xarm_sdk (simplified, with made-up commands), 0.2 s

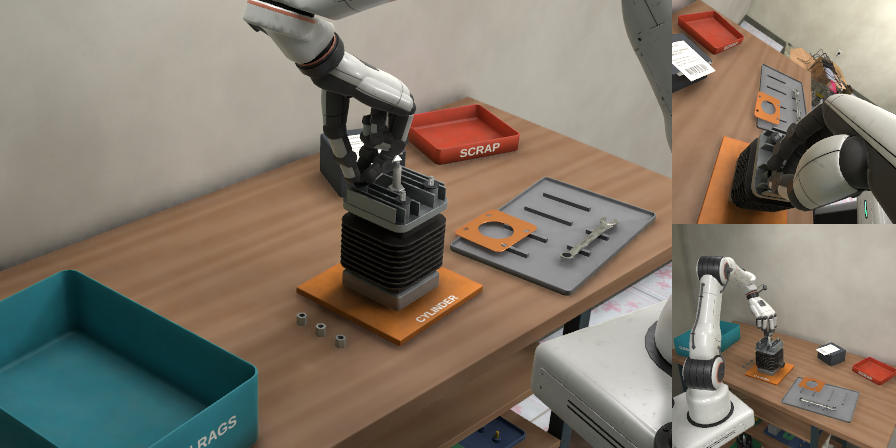R 531 228 207, -1 1 -100, 0 -100 -1, 1, tips 22 55 177, 34 77 178, 9 77 177, -14 58 83, -31 59 75. Base. Camera -661 964 904, 75 -44 -49, -49 -87 2
arm.set_servo_cartesian([530.8, 228.4, 206.6, -179.4, 0.4, 0.2])
arm.set_gripper_position(4)
arm.move_thumb(21.9, 55.0, 176.6)
arm.move_index(34.3, 77.4, 177.7)
arm.move_middle(8.9, 76.6, 177.4)
arm.move_ring(-13.8, 58.1, 82.7)
arm.move_little(-30.6, 58.6, 74.9)
base.move(0.0, 0.0, 0.0)

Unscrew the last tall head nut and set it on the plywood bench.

arm.set_servo_cartesian([529.8, 228.0, 207.9, -179.4, -0.2, 26.0])
arm.set_gripper_position(0)
arm.move_thumb(22.6, 64.5, 173.4)
arm.move_index(32.9, 72.7, 176.1)
arm.move_middle(8.7, 73.5, 175.9)
arm.move_ring(-13.9, 58.6, 81.0)
arm.move_little(-30.6, 59.4, 72.3)
base.move(-0.1, 0.0, 0.0)
